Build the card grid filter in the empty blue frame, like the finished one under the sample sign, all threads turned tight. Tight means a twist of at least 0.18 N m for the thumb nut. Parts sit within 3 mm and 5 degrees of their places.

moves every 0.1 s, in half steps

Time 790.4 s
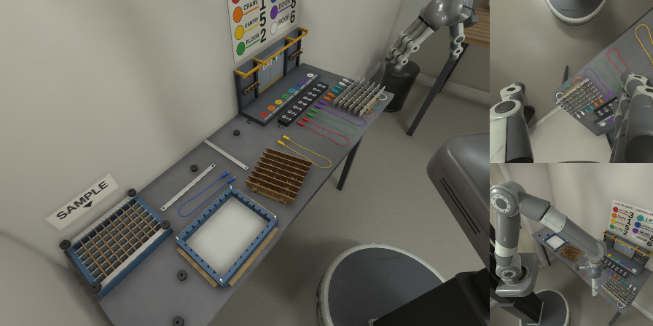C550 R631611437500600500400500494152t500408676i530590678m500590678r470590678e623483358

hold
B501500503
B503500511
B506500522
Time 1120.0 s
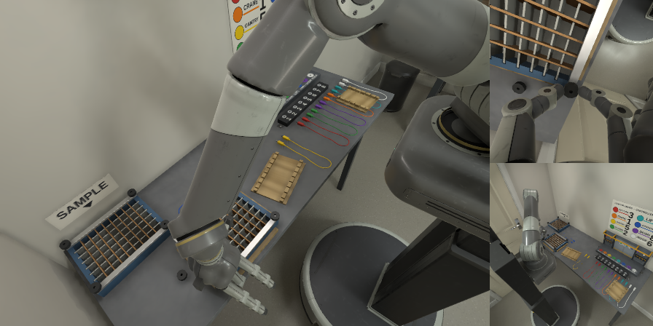C550 R473672298500600500592500460022t500476675i530621660m500521677r470622660e524525331

Ri500492506r500492506
R502498500500508500500t500515495i500492506m500480492r500492506e503498490
R502498500500544500500i500492506r500492506e506496477
R500498498500582500500i500492505r500492505
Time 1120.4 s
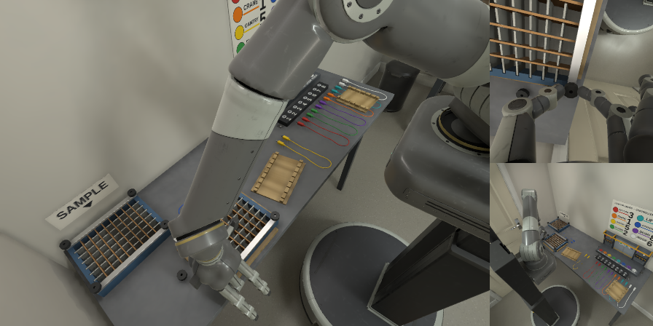C550 R474672298500600500579500439020t500477675i530612667m500521677r470612667e525524328

R500498498500600500500t500514495i500492505r500492505
R500498498500602500500i500492505r500492505
R500498500500602500500i500492505r500492505e513496459
R498498500500602500500i500492504r500493504
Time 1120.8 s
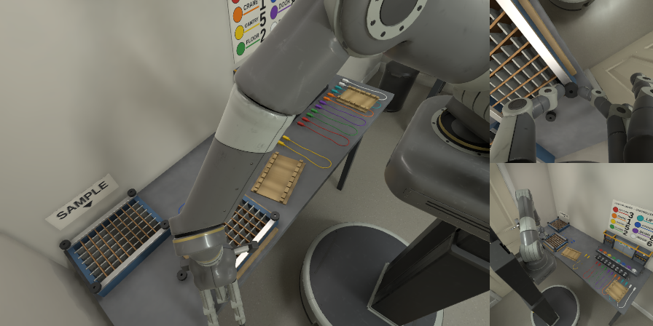C550 R474672297500600500511500401020t500477675i530602673m500521677r470602673e528523320

R498498500500600500500
R498498500500600500500i500495502
R498498502500600500500i500496502r500498501
R500498502500600500500e517504457
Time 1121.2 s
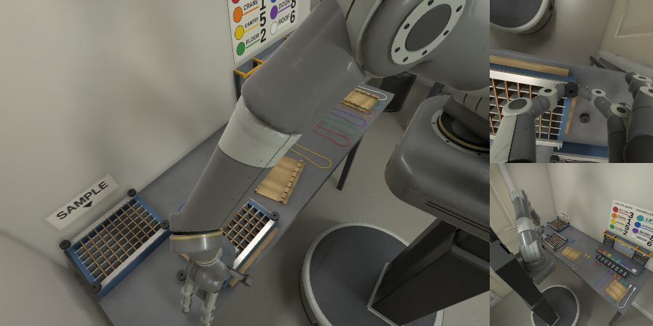C550 R473672297500600500437500422020t500477675i530596676m500521677r470599675e530524312

R500498502500600500500
R500498502500600500500
R500498502500602500500
R500498502500602502500
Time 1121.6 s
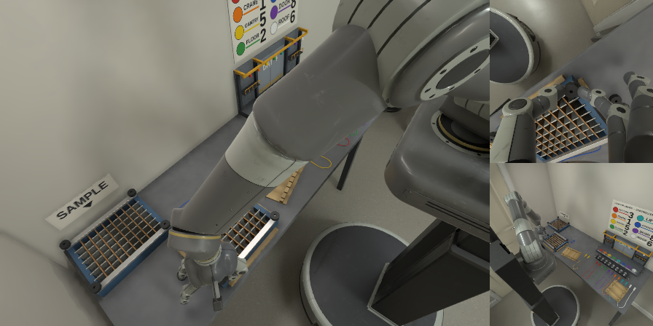C550 R473672298500600500400500491020t500477675i530594677m500521677r470598675e534525302

R500498502500600502500
R502498502500600500500e518516452
R502500504500600500500
R502498504500600500500
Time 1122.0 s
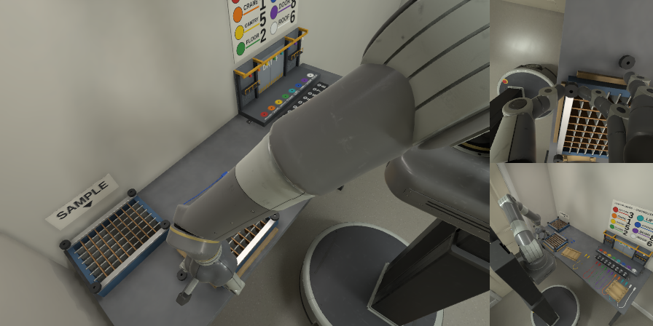C550 R473672298500600500424500564020t500477675i530594677m500521677r470598675e538528293

R504498504500600500500
R504500504500600500500
R504500502502600500500
R504498502502594498500e523528458
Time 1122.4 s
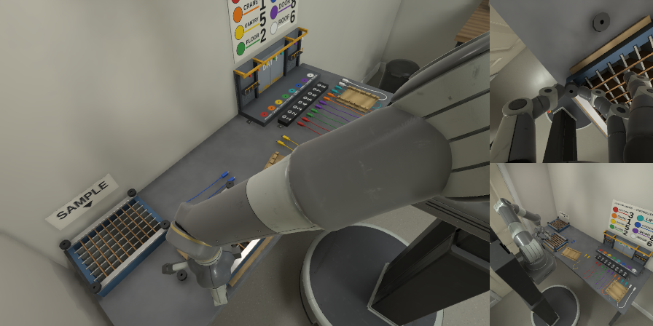C550 R473672298500600500491500600020t500477675i530594677m500521677r470598675e542533284

R504498502500558500500
R502498504500518500500
R502498504
hold
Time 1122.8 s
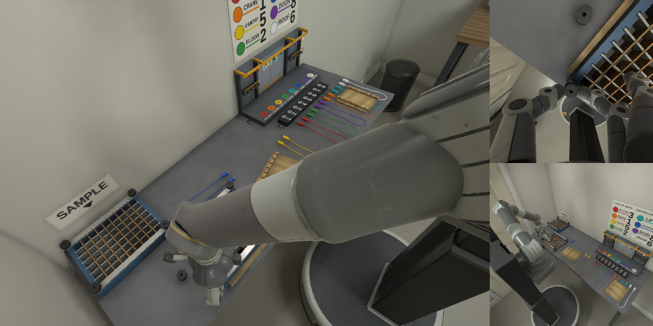C550 R473672298500600500508500600020t500477675i530594677m500521677r470598675e544536281

R504500502500506500500t500516494m500476491r500499500
R504498502500540500500t500519492m500473488
R504498502500574500500t500520492m500472487r500499500
R504500500500590500500m500472487r500498501e519534464
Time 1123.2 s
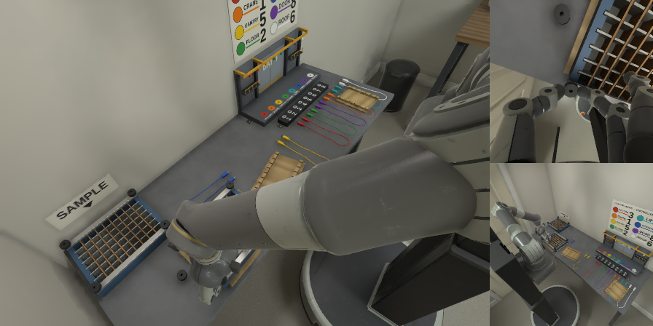C550 R473672298499600499546501589018t500478675i530594677m500519676r470597676e545538278

R504500500500592500500
R504506500500594498500t500516494i500501499m500479492
R502510496500588498500t500509497i500502499r500501499
R500510498502552498500t500510496m500482492
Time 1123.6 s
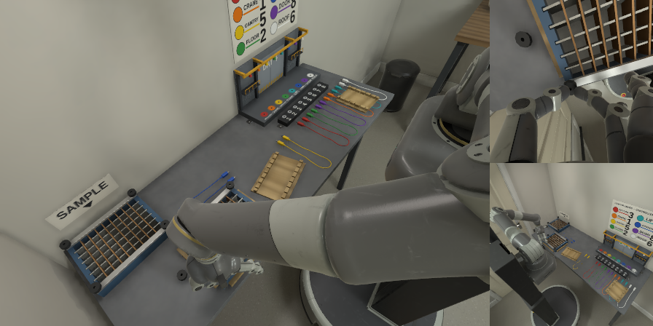C550 R474671298500600500591501542006t500485672i530595676m500514675r470595676e550544271

R500510500500516500500m500481491r500501499
R500512500500502500500t500509497i500499500m500482493
Rt500508497m500483493r500499501
Rt500507497m500484493
Rt500502499i500508496m500491496r500507497
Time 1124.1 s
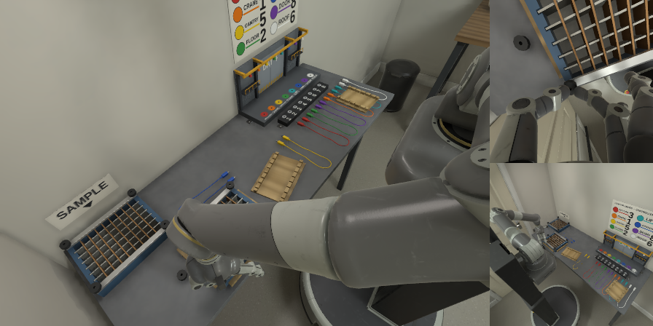C550 R474671298499600500592501539006t500485673i530595676m500514675r470596676e550545271

Rt500493502i500520489m500503501r500517490
Rt500486503i500524486m500512503r500522486
Rt500485504i500520487m500514504r500516489
Rt500482505i500513490m500515504r500514489
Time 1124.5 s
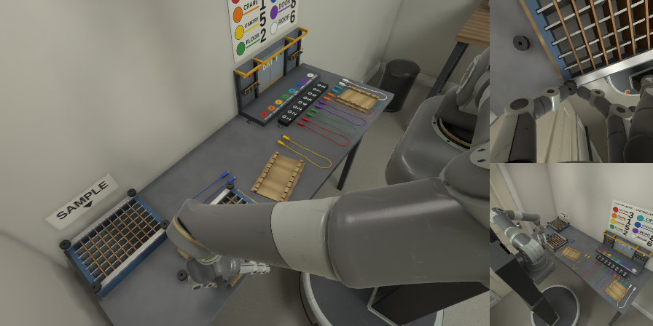C550 R474671298499600500592501539016t500483672i530619662m500523677r470616664e550545270

Rt500481505m500505501r500509493
Rt500480505
Rt500479506
Rt500491502m500499500
